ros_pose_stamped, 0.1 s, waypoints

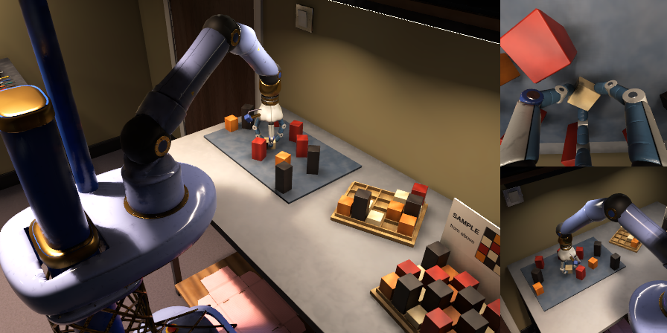R 583 194 38, 0 0 -100, 55 83 0, 37, tips 0 -25 145, 25 13 146, -24 13 146. Base. Camera -239 -808 817, 49 67 -57, 80 -60 -2
pose: {position: {x: 0.5825, y: 0.1937, z: 0.0376}, orientation: {x: -0.289, y: -0.957, z: 0.001, w: 0.000}}
gripper: {position: 0.0373}
thumb: {thumb_x: 0.0000, thumb_y: -0.0249, thumb_z: 0.1452}
index: {index_x: 0.0247, index_y: 0.0125, index_z: 0.1457}
middle: {middle_x: -0.0244, middle_y: 0.0125, middle_z: 0.1458}
base: {forward: 0.0000, left: 0.0000, turn_left: 0.000}

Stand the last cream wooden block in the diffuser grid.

pose: {position: {x: 0.5830, y: 0.1915, z: 0.0644}, orientation: {x: -0.289, y: -0.957, z: 0.004, w: 0.001}}
gripper: {position: 0.0230}
thumb: {thumb_x: 0.0000, thumb_y: -0.0179, thumb_z: 0.1428}
index: {index_x: 0.0117, index_y: 0.0067, index_z: 0.1411}
middle: {middle_x: -0.0123, middle_y: 0.0072, middle_z: 0.1417}
base: {forward: 0.0000, left: 0.0002, turn_left: 0.000}
